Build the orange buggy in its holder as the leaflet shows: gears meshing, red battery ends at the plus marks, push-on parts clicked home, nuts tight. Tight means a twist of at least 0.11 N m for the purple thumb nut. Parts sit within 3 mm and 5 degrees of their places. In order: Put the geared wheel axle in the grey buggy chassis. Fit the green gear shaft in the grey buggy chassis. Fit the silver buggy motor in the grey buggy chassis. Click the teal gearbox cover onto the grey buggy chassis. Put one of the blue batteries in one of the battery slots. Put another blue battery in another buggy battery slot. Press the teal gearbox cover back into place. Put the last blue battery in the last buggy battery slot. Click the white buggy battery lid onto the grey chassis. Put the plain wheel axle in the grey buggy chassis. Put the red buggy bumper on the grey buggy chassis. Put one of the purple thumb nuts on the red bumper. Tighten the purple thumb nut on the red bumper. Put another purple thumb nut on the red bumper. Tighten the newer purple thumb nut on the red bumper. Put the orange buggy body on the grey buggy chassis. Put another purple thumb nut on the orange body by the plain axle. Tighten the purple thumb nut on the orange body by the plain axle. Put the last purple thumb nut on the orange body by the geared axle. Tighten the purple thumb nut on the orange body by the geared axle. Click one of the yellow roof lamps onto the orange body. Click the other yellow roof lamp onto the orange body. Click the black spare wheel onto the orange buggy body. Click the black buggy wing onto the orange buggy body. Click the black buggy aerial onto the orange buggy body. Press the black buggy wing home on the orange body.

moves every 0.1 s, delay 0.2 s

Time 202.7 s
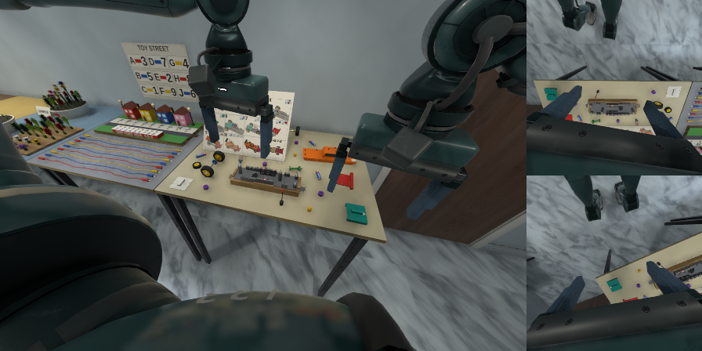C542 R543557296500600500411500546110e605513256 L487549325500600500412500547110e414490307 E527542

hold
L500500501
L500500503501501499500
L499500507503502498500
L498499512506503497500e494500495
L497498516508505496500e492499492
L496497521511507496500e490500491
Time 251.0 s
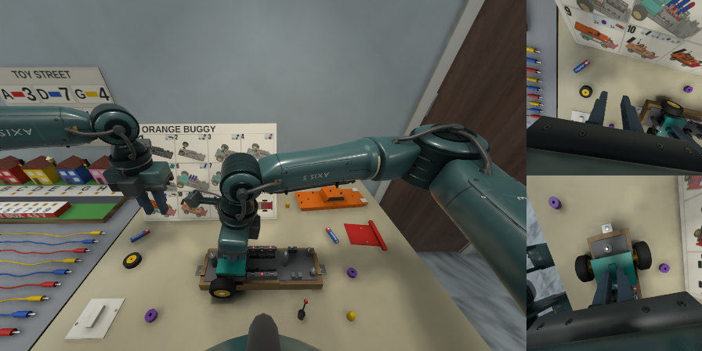C535 R483595304484599500500500600011e566534309 L434580325500600500600500502025e382514273 E500535

R500510500
R500510500
hold
hold
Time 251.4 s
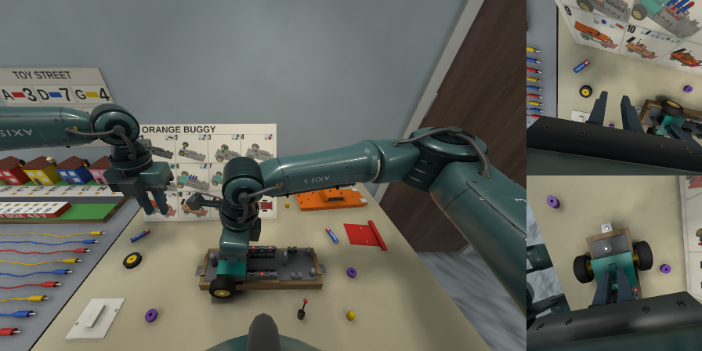C535 R483595304483599501500499600011e566534309 L434580325500600500600500502025e382514273 E500535

R500505500
R500501499500500500500
R500500499
R500500499500500500510
R500500500500500500509
R500499500
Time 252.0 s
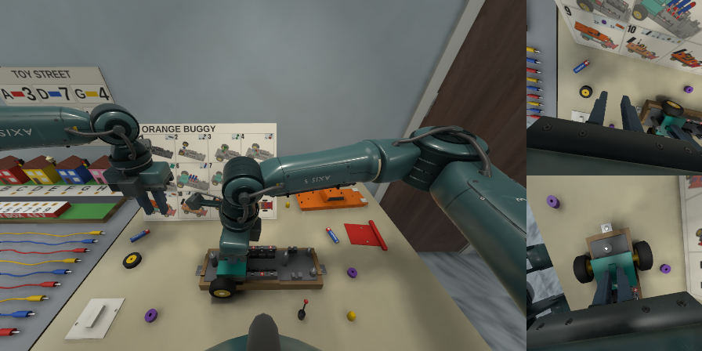C535 R483595304484599501500499600013e566534309 L434580325500600500600500502025e382514273 E500535

hold
hold
hold
R503492501
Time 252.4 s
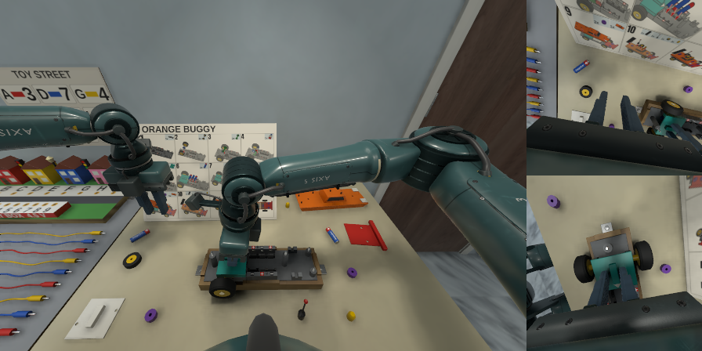C535 R483595304484599501500499600020e566534309 L434580325500600500600500502025e382514273 E500535

R508485503500502500500
R524487513501506500500
R541494523501511500500
R551499529501514501500e549499486
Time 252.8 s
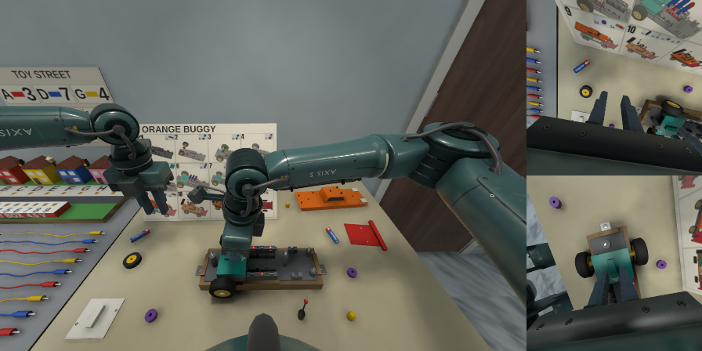C535 R490590308484599503506498600020e571531308 L434580325500600500600500502025e382514273 E500535

R554503532501515501509e550501482
R553504535501515501500e546503480
R550504537501516501500
R547504541501516501500
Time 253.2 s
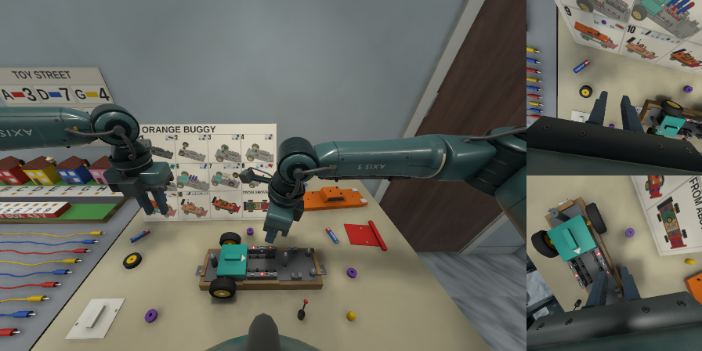C535 R510591320483598507525498597029e592532300 L434580325500600500600500502025e382514273 E500535

R544505545501516501500
R538505551502517502500
R532505554502517502500
R525504558502516502500
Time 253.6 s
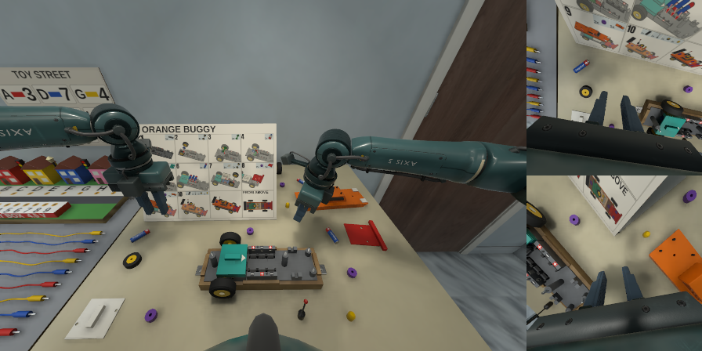C535 R530594342483598514551497586029e602535294 L434580325500600500600500502025e382514273 E500535

R518503560502516503500
R512504562502516503500e476504516
R509504563502515503500e468502519
R507505561502514503500e463507520
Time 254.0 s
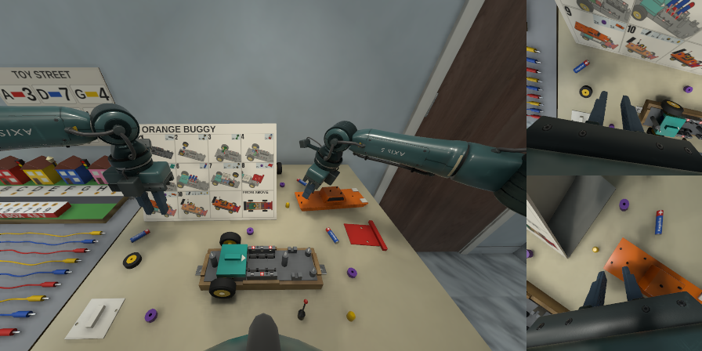C535 R539595367483597519570498572029e597538298 L434580325499600500600501502025e382514273 E500535

R506506556502513503500e459511520
R503509541501510502500e463509514
R501510524501506501500
R499506511
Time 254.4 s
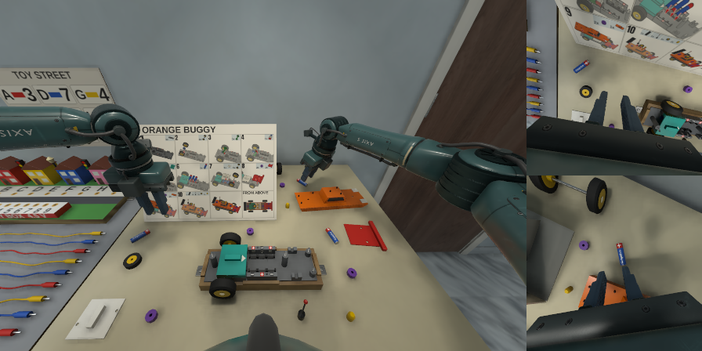C535 R542599388483596523581500559029e581541306 L434580325500600500600500502025e382514273 E500535

R499501504
R498500501501500500500
R499500500
hold
